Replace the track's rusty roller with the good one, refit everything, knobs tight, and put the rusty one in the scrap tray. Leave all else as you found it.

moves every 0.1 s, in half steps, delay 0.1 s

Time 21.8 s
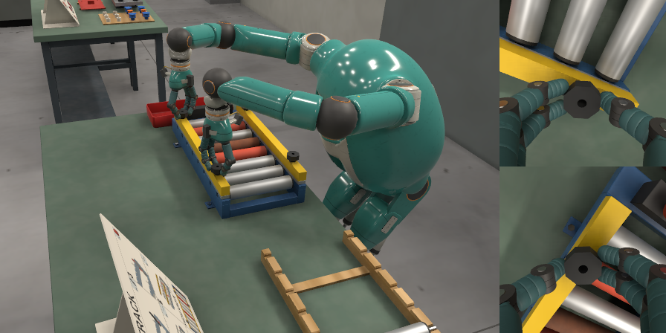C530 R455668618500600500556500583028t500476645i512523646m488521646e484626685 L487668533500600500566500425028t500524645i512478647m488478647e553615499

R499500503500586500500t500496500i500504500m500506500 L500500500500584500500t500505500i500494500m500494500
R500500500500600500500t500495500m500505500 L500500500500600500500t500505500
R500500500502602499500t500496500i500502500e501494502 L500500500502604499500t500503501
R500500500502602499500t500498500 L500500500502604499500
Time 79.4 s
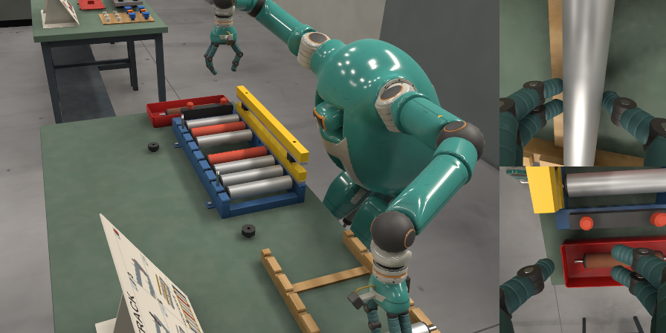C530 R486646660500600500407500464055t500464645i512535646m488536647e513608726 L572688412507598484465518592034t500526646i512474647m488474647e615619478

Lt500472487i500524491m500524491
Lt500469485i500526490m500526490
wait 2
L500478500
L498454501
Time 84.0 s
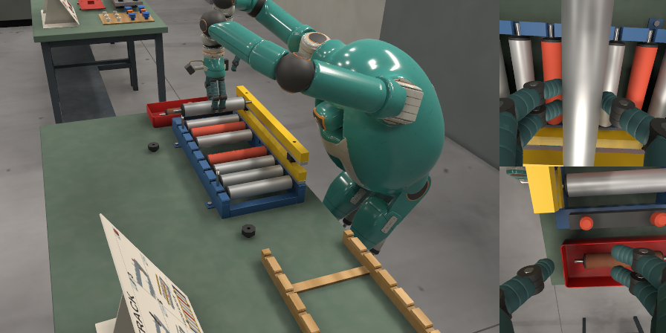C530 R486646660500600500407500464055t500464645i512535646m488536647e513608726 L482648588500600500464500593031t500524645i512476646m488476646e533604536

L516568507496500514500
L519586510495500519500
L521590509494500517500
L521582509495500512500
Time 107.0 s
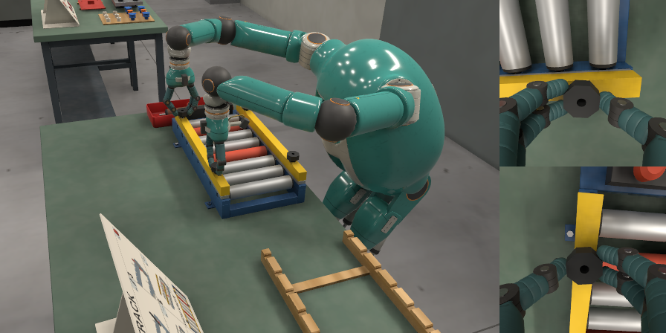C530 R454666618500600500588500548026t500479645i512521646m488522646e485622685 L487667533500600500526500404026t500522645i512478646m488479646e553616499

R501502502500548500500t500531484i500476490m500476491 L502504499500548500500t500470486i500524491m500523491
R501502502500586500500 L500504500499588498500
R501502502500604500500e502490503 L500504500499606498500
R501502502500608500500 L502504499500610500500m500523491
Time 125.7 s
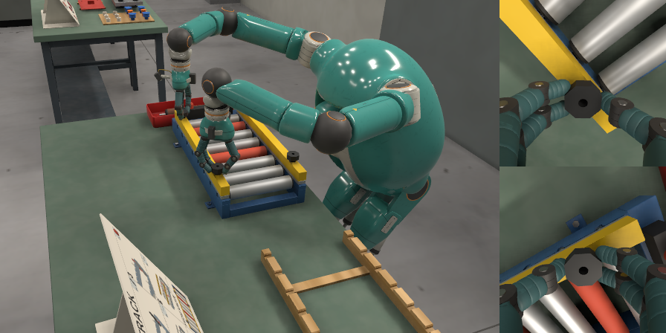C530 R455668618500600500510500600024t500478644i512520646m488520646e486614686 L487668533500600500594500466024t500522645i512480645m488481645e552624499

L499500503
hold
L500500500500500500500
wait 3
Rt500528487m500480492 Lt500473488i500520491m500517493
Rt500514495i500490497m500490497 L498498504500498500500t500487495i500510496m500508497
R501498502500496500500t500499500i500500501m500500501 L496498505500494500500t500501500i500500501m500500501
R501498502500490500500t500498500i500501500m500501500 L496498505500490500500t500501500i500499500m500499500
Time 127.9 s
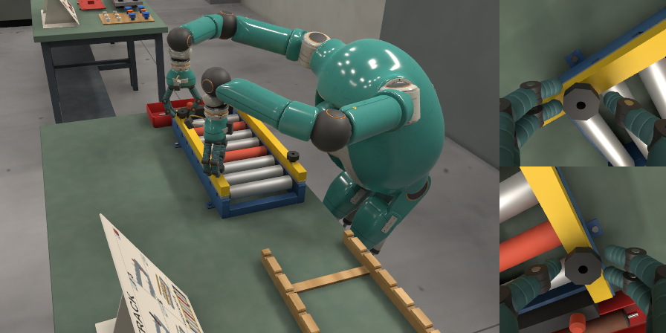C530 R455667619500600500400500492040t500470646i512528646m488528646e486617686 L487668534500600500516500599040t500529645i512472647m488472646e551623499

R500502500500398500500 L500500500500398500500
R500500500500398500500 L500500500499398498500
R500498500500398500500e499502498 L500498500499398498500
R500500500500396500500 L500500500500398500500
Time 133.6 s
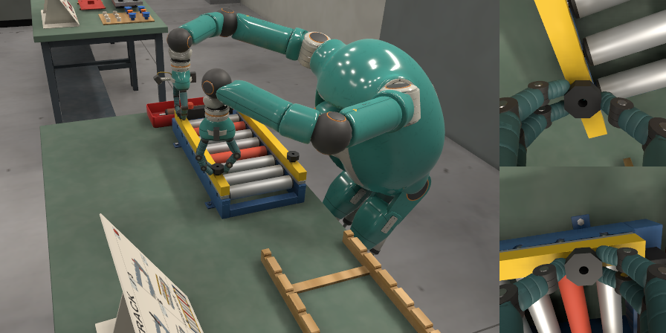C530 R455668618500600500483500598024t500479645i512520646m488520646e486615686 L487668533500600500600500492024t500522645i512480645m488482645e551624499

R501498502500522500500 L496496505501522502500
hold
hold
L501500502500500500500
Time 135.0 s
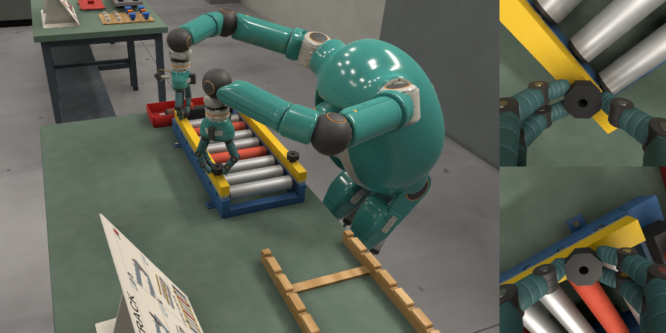C530 R455668618500600500510500600024t500478645i512520646m488520646e486615685 L487668533500600500594500465024t500522645i512480646m488482645e552625499

R501498502500490500500t500499500i500502500m500502500 L496496505500490500500t500502500i500499500m500499500
R501500502500480500500t500498500i500503500m500503500 L498498504500480500500t500502500i500497500m500497500
R501500502500448500500t500497499i500503499m500504499 L499498503500448500500t500502499i500496499m500496499
R501500502499414498500t500496500i500505500m500505500 L501500502500414500500t500503500i500494500m500493500
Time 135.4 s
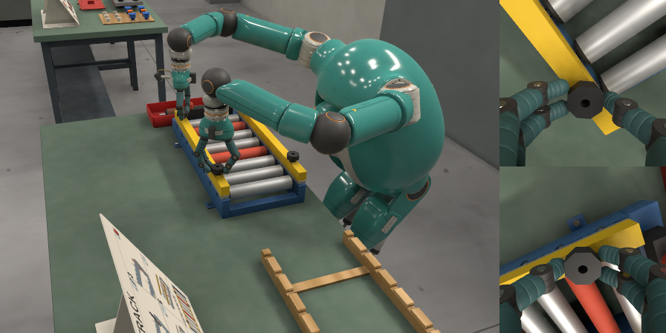C530 R455668619500600500489500599032t500474645i512524646m488523646e486615686 L486668534500600500599500485032t500528645i512478646m488479646e551625499

R500500500499400498500t500495500m500505500 L500500500500400500500t500503500m500494501
R500502500500398500500e499500498 L500500500500398500500i500496501m500495501
R500500500500396500500t500499500i500502500 L500500500500396500500t500500501
R500498500500398500500 L500500500500398500500
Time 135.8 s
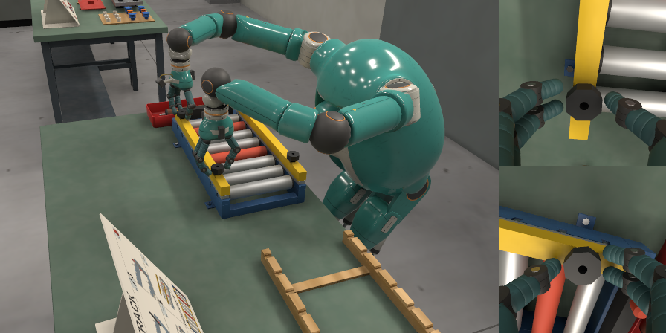C530 R455668619500600500430500572040t500470645i512527646m488528646e486616686 L486668534500600500587500549040t500530645i512473646m488473646e551624499

R500502500500396500500 L500500500500396500500i500499500
R500500500500398500500 L500498500500396500500
R500500500500396500500 L500498500500396500500m500499500
R500500500500396500500e499500498 L500500500499398498500
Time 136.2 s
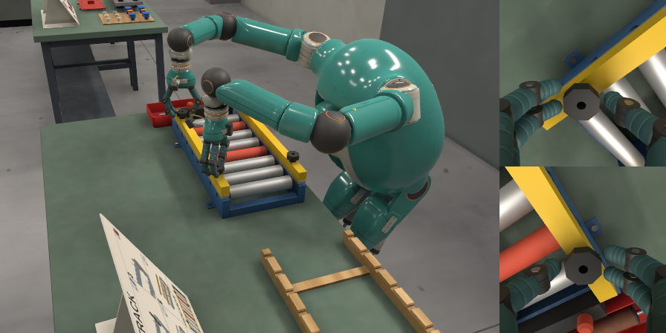C530 R455668619500600500400500502040t500470645i512528646m488528646e485618686 L487668534500600500526500596040t500529646i512472646m488472646e551624499

R500500500500398500500 L500500500499398498500e501488502
R500498500500398500500 L500500500498396501500
R500500500500398500500 L499498498498396501500
R500502500502396499500 L502504499499398498500
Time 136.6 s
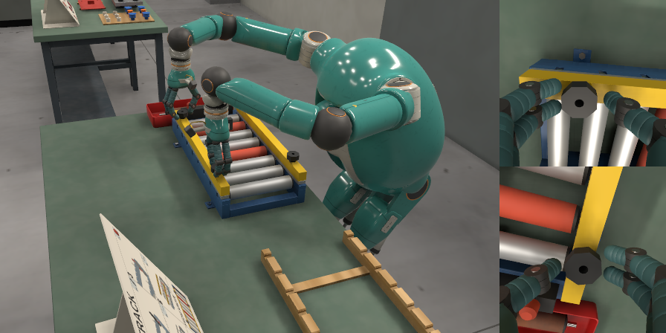C530 R455668619499600500428500431040t500471645i512528646m488528646e486618686 L486668534500600500451500587041t500529646i512472646m488472646e551622500

R500500500500396500500 L500500500500398500500
R500500500499396498500 L500500500500396500500
R498500501500398500500 L500500500500398500500
R500500500500398500500e499500498 L500500500498398501500
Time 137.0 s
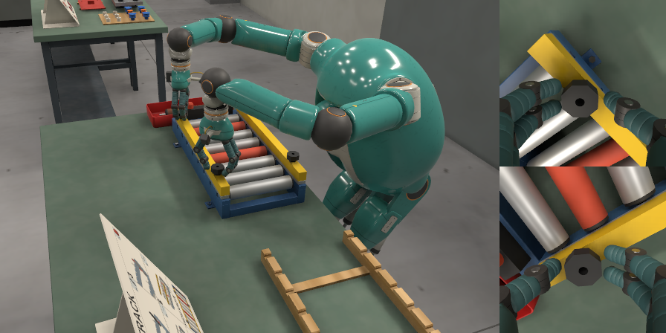C530 R455668619500600500498500400040t500471645i512528646m488528646e485621686 L487668534500600500404500528041t500529646i512472646m488472646e552622499

R500500500500398500500 L500500500497396499500
R500498500500398500500 L500500500500398500500
R500498500500396500500 L500498500500398500500e502490499
R500502500500396500500e499500498 L500500500500396500500
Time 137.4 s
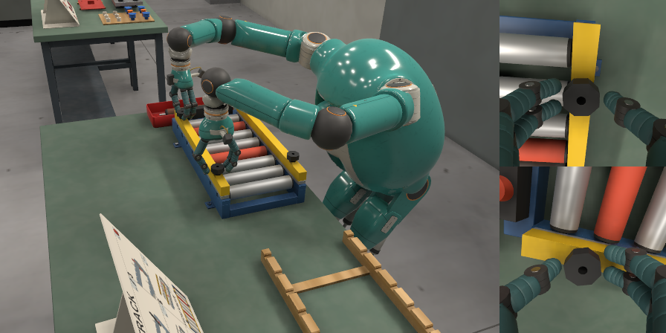C530 R455668619500600500575500434040t500471645i512528646m488528646e485622686 L487668534500600500417500444041t500529646i512472646m488472646e552621499

R500500500500398500500 L500500500500396500500
R500496500500398500500 L500496500500398500500
R500504500502396499500 L500504500499396498500
R499500498500398500500 L498500501500396500500
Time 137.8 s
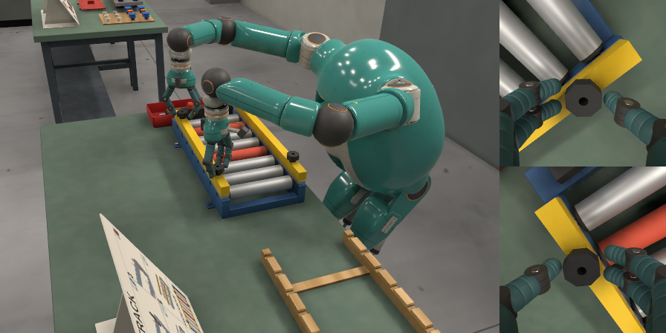C530 R455668619500600500600500506040t500471645i512528646m488528646e485623685 L487668534500600500480500402041t500529646i512472646m488472646e552619500

R500500500500398500500e500500500 L500500500500396500500
R500500500500404500500 L502500499498404501500
R500498500500440500500 L500500500498442501500
R500500500500478500500 L500500500500478500500
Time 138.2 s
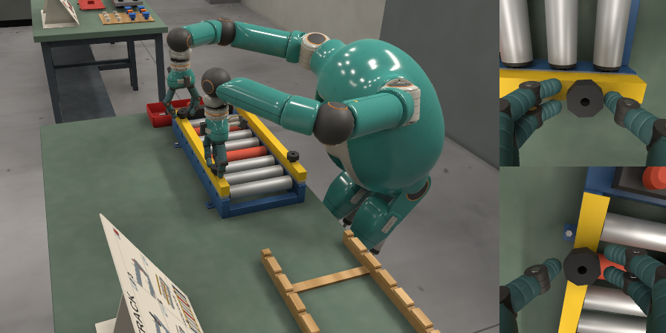C530 R455668619500600500578500562040t500471645i512528646m488528646e485623685 L487668534500600500541500409041t500529646i512472646m488472646e552619499

hold
hold
Rt500503500i500496500m500497500 L500500500500502500500t500495499i500504500m500504500
R500500500500502500500t500511500i500488500m500489500 L500500500500504500500t500487499i500512500m500511500
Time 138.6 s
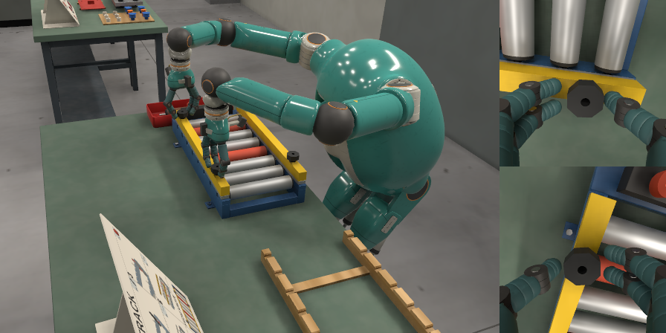C530 R455668619500600500576500565040t500471645i512528646m488528646e485623685 L487668534500600500545500411040t500529646i512472646m488472646e552619499

R500500500500504500500t500511500 L500500500500504500500t500487499m500511500
R500500500500504500500i500490500m500490500 L498500501500504500500t500499499i500507500
R500500500500508500500t500507497i500496498m500497499 L499500503500508500500t500492497i500504498m500502499
R500502500500516500500t500519491i500487494m500489495 L499500503500518500500t500479491i500513494m500510495
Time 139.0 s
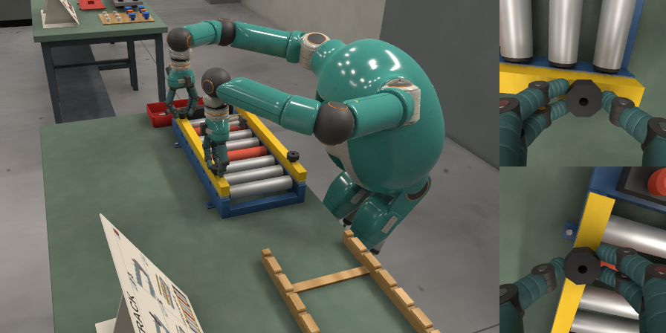C530 R455667619500600500578500563027t500476646i512521648m488520647e485623685 L487668534500600500542500409028t500525646i512479647m488480647e552619499

R500502500500550500500t500530485i500479490m500481491 L498500501500550500500t500468485i500520491m500518492
R501500502500586500500m500480491e502492503 L499500503502584499500t500469484i500520491m500518492
R501500502500600500500t500530485i500477490m500478491 L499498503503602501500t500468485i500522491m500520492
R503500501500604500500i500477491m500479492 L498498504501606502500t500469485i500523491
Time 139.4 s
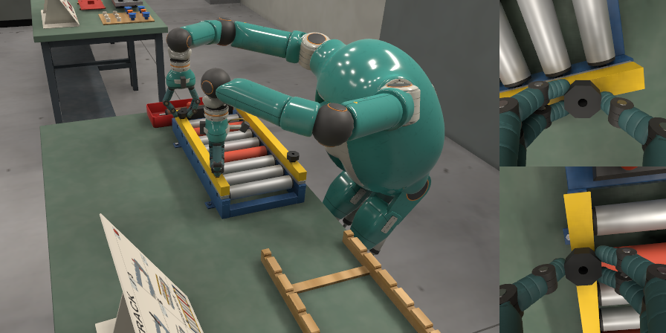C530 R454668619500600500597500523024t500478645i512520646m488520645e485623685 L487668533501600500498500400024t500522645i512480646m488481645e552619499

R503498501500606500500 L498498504501606502500
R503498501500604500500e502494503 L498498504500606500500
R503498501500602500500 L499498503500604500500
R502498499500604500500 L499498503501606502500
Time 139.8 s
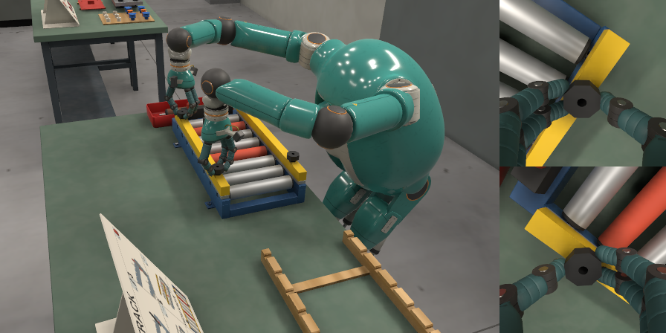C530 R454668619500600500579500439024t500478645i512520646m488520646e485622686 L487668533501600500422500438024t500521645i512479646m488481646e552621499

R502498499500604500500e502494503 L499498503501606502500
R502498499500604500500 L499498503500604500500
R502498499500604500500 L499498503500604500500
R502498499500604500500e503490501 L498498501501604502500e500496500
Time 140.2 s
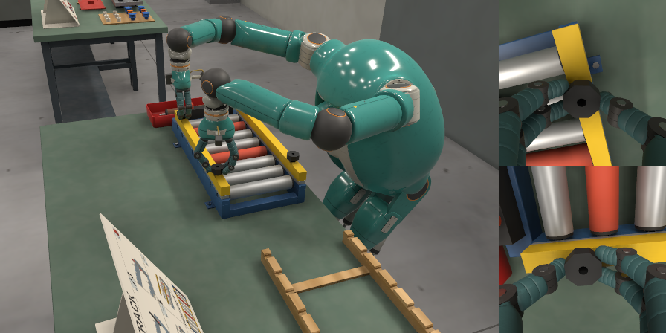C530 R455668619500600500513500401024t500478645i512520646m488520646e485621686 L487668534501600500401501512024t500521645i512479646m488480646e551623499

R502500499501604502500 L498498501503604501500
R500500500501604502500 L498498501503604501500
R500498500500604500500 L498498501501604502500
R500498500500604500500e502488499 L498498501501604502500
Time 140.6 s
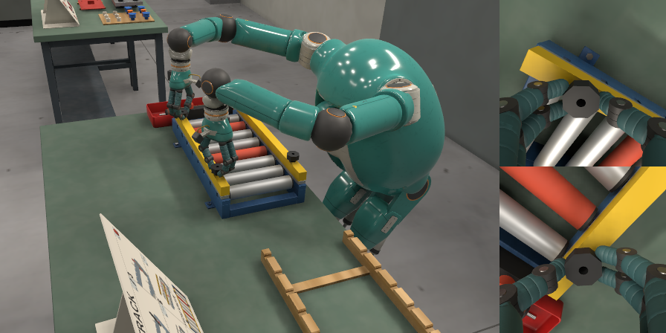C530 R455668619500600500439500421024t500478644i512520646m488520646e485620686 L487668534500600500438500578024t500521644i512479646m488480646e551623499

R500500500500604500500 L497498499501604502500t500471486i500525490m500522491
R500500500500604500500 L496498500501604502500
R500498500500606500500 L496498500501606502500
R500500500500604500500 L496498500503604501500
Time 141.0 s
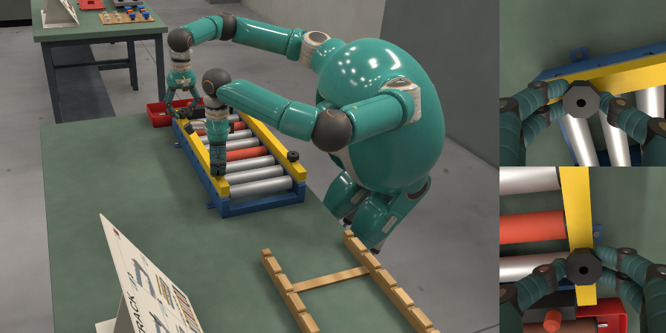C530 R455668619500600500403500478024t500479644i512520646m488520646e485619686 L487669534500600499502501600024t500521645i512479646m488480646e552623499

R500500500500604500500e501488497 L496498500503604501500
R500500500500604500500 L494498501501604502500
R498500501500604500500 L494498501501604502500
R498500501500604500500 L495498503502604499500
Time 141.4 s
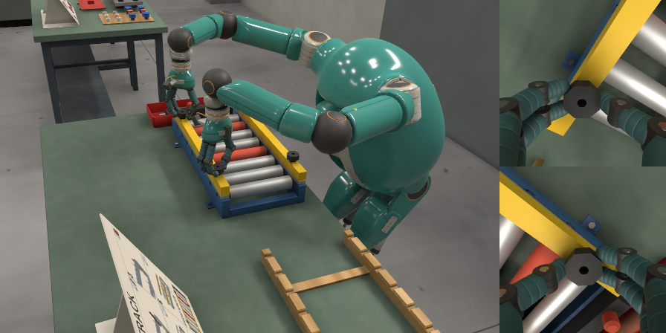C530 R455668618499600500421499561024t500479644i512520646m488520646e486617686 L487669533500600500578500562024t500522645i512480646m488481646e552624499

R499500503500604500500e501488497 L495498503502604499500
R499500503500598500500 L495498503501596502500
R501498502500562500500 L495498503501560502500
L496498505500522500500
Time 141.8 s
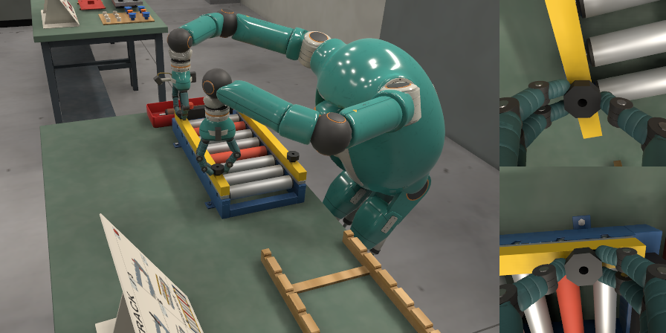C530 R455668618499600500471499596024t500479644i512520646m488520646e486616686 L487669533500600500600500506024t500522645i512480646m488481646e551625499

R501500502499504498500 L496498505500506500500
hold
L496498505501506502500
L496498505501530502500
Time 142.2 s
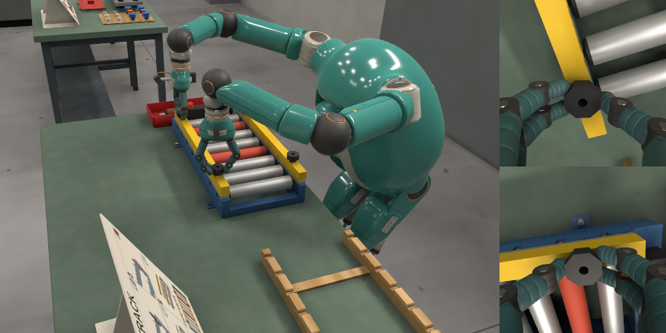C530 R455668618500600500475500597024t500479644i512520646m488520646e486616686 L487669533500600500600500501024t500522645i512480646m488481646e551625499

L496498505500550500500
L496498505500538500500
hold
hold
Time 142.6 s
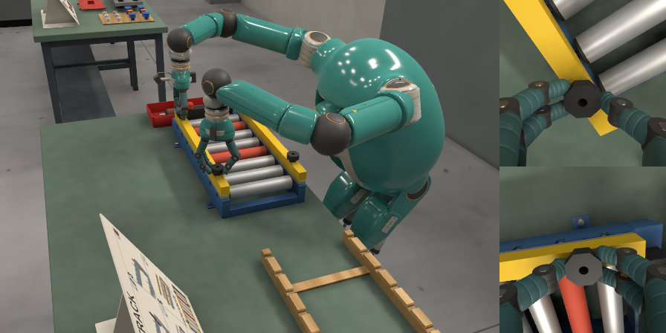C530 R455668618500600500475500597024t500479644i512520646m488520646e486616686 L487669533500600499597500478024t500522645i512480646m488481646e551625499

L500500500500500500500
Rt500529486m500478491
hold
hold
L500500500500500500500
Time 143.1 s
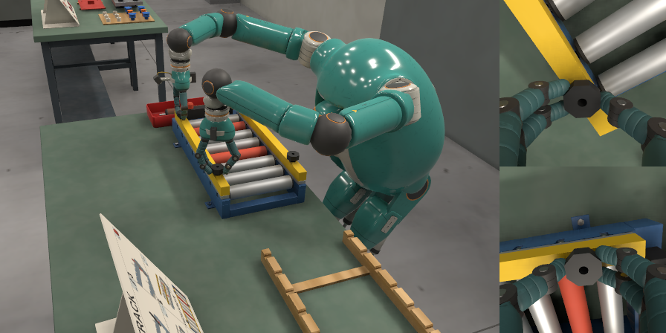C530 R455668618500600500475500597024t500479644i512520646m488520646e486616686 L487669533500600500598500479024t500522645i512480646m488481646e552625499

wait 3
Rt500528487 Lt500471486i500523490m500519492
Rt500514495i500489496m500489496 L498498504500504500500t500486495i500511496m500510497
R501498502500500500500t500499500i500500501m500500501 L496498505500506500500t500501500i500500501m500500501
Rt500499500i500502500m500502500 L496498505t500501500i500498500m500498500
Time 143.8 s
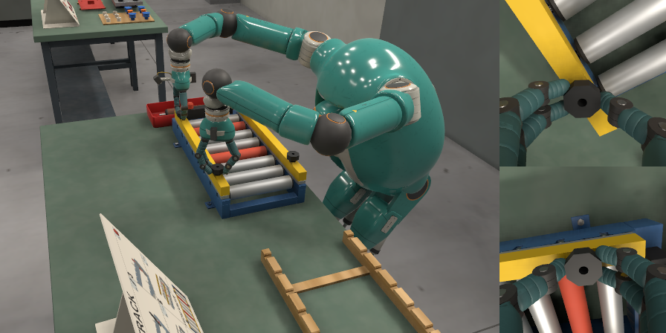C530 R455668618500600500475500597025t500478645i512520646m488520646e486616686 L487669533500600500598500479025t500523645i512480646m488481646e551625499

Rt500498500i500503500m500503500 L498498504500506500500t500501500i500497500m500497500
Rt500497499i500503499m500503499 L499498503t500501499i500496499m500496499
R500496500500498500500t500491500i500509500m500509500 L498496501500500500500t500507499i500491500m500491500
R498480501500490500500t500487500i500513500m500512500 L498486501t500513499i500487500m500487500
